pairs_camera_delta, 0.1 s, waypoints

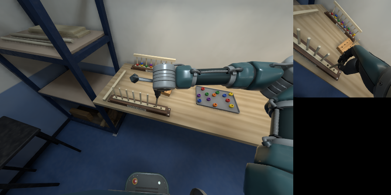R 58 -14 518, 2 65 76, 16 -75 64, 2, tips 15 38 124, 24 54 125, 6 55 125, -10 41 59, -21 40 54. Base. Camera 1419, 0 -65 -76

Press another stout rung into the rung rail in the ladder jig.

position x=-5 y=-4 z=+10 rotation rx=+0.1 ry=+0.2 rz=+0.1 grip=-1 thumb thumb_x=+0 thumb_y=+5 thumb_z=-1 index index_x=-1 index_y=-2 index_z=-1 middle middle_x=+0 middle_y=-3 middle_z=-1 ring ring_x=+0 ring_y=+0 ring_z=+0 little little_x=+0 little_y=+0 little_z=+0 | base forward=+0 left=+1 turn_left=+0.0
